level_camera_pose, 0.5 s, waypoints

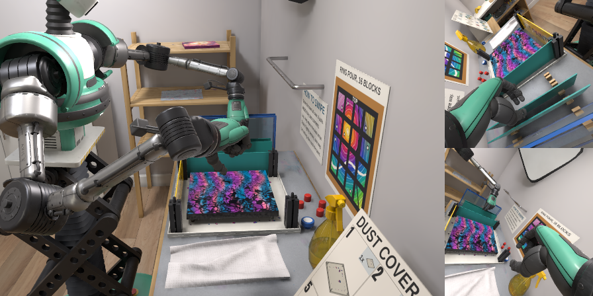R 5 314 684, 22 88 42, 41 -47 78, 17, tips 15 24 124, 16 69 126, 7 44 74, -10 40 66, -21 39 60. L 29 489 1270, -1 99 17, -4 -17 99, 14, tips 15 -32 125, 24 -61 125, 6 -61 126, -10 -40 66, -21 -39 60. Base. Camera 613, -1 39 92, 100 2 0
R501579421522588542541453578017t500500500i500500500m500500500r500500500l500500500 L507622567499599517496483599014t500500500i500500500m500500500r500500500l500500500 B500500500

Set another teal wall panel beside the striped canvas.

Rt501500500r500500499 L507629567499599517496483599014
